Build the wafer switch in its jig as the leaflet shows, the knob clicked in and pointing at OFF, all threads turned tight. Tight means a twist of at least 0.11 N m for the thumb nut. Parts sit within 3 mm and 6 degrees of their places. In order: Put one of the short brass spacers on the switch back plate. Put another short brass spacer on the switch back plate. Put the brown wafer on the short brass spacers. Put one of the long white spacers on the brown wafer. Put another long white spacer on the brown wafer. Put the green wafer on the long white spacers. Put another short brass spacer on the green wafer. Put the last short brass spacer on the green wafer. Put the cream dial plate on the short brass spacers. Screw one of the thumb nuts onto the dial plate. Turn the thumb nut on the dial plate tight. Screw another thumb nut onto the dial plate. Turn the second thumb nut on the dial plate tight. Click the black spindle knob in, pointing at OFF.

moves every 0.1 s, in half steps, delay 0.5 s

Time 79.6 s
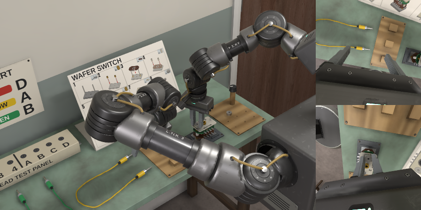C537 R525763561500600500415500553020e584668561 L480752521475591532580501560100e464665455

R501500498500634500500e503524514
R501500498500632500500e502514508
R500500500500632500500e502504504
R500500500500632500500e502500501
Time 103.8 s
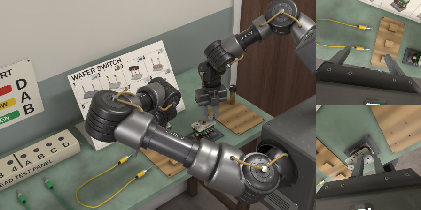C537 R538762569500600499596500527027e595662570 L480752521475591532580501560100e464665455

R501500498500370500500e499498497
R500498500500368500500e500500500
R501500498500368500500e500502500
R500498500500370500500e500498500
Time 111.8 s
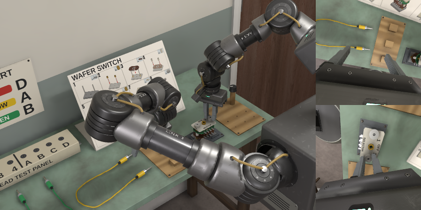C537 R538763570500600500414500550020e594661569 L480752521475591532580500560100e464665455

R501500498497632501500
R501500498497634501500
R501500498497634501500
R501500498500632500500e502518508
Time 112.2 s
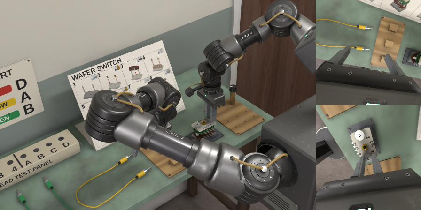C537 R538762570500600500460500592020e595664572 L480752521475591532580500560100e464665455

R501500498500634500500e500512504
R501500498500632500500e498500499
R499500497498632499500e498502499
R498500499498632499500e498496496
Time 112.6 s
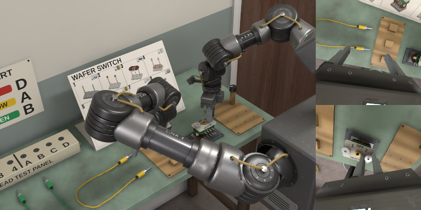C537 R538762570500600500547500588020e596671576 L480752521475591532580500560100e464665455

R499500497498632499500e497500498
R499500497500632500500e500502500
R499500497500632500500e500500500
R499500497500634500500e500502500
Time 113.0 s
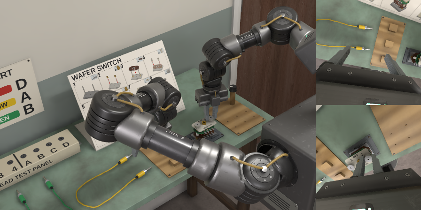C537 R539762570499600500598501518020e597673578 L480752521475591532580501560100e464665455

R499500497500632500500e500500500
R499500497499632502500e500500500
R498500499499634502500e500500500
R498500499499632502500
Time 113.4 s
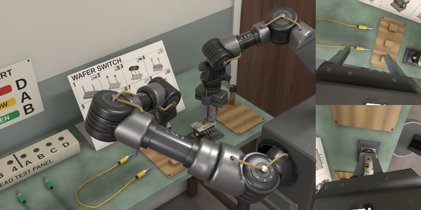C537 R539763570500600500576501435020e597673577 L480752521475591532580501560100e464665455

R498500499500626500500e499508502
R500500500500584500500
Re499492497
R501500498500508500500
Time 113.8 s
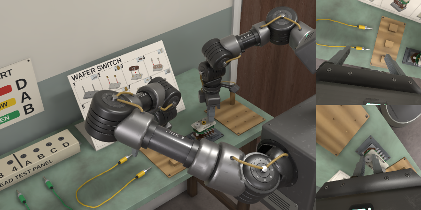C537 R539763570500600501507501400020e596673577 L480752521475591532580501560100e464665455

hold
hold
hold
R500500500500498500510
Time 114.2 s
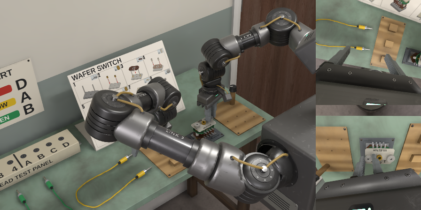C537 R538763570500600500435500424020e596674577 L480752521475591532580501560100e464665455

R500500500500498500506
hold
hold
R500500500500476500500
R500500500500432500500
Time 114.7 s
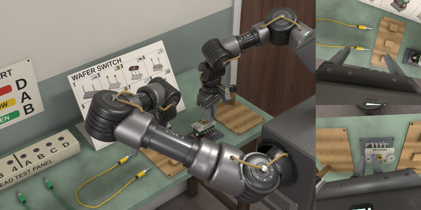C537 R538763570500600500432500427020e596674577 L480752521475591532580501560100e464665455

R501498498500396500500e499476490
R501498498500382500500
R500498500500378500500e496468483
R500500500500378500500
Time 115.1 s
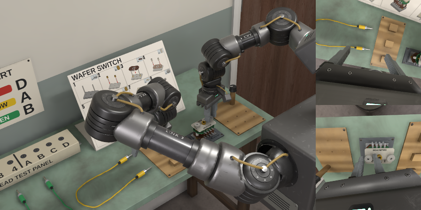C537 R538763570500600500433500426026e596674577 L480752521475591532580500560100e464665455

R500500500500378500500
R500500500500378500500e497470482
R500500500500378500500
R500498500502378501500
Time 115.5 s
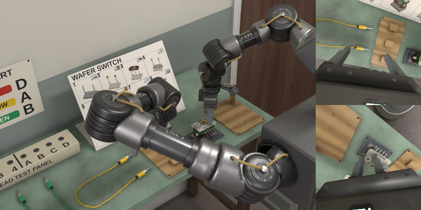C537 R538763570500600500494500400026e596670576 L480752521475591532580501560100e464665455

R501498498500378500500e498488492
R500498500500380500500e502500501
R500500500500378500500e501504503
R502502501500380500500e500498500
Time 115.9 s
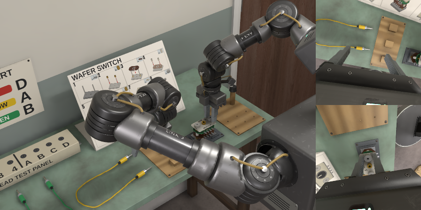C537 R538763570500600500570500428026e595665573 L480752521475591532580501560100e464665455

R502500501500378500500e500498500
R500500500500378500500e500500500
R500500500500376500500e500502500
R500500500500378500500e500500500
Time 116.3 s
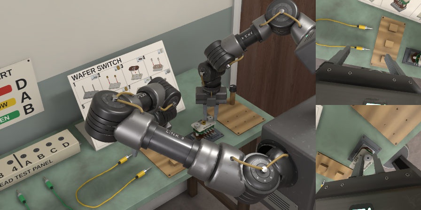C537 R538762569500600500600500503026e595662570 L480752521475591532580501560100e464665455

R500498500502378501500e502500501
R501500498500380500500e500500500
R501500498500378500500e500502500
R500500500500378500500
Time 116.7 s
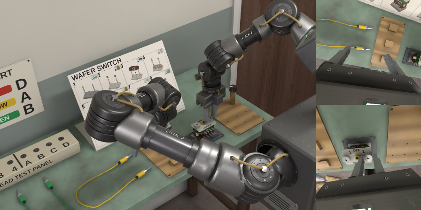C537 R538763570500600499566500575026e595662570 L480752521475591532580500560100e464665455

R500500500500378500500e501498498
R500500500500380500500e501502503
R500500500500404500500
R502500501500446500500e501502503
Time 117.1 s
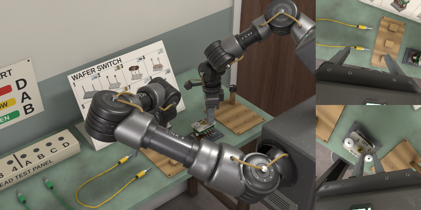C537 R539763570500600500490500599026e594662570 L480752521475591532580501560100e464665455

R500500500500482500489
hold
hold
hold
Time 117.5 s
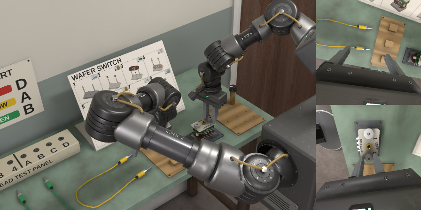C537 R538763569500600500426500568026e594662570 L480752521475591532580500560100e464665455

R503500499
hold
R503500499500528500500
R503500499500576500500
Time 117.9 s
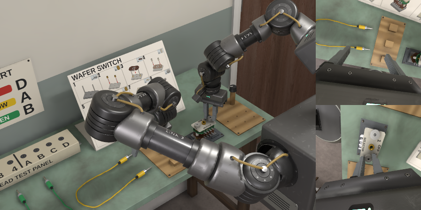C537 R538763570500600500412500548020e594662570 L480752521475591532580501560100e464665455

R503500499500614500500
R503500499498632499500
R503500499498634499500
R501500498498634499500
R501500498500634500500
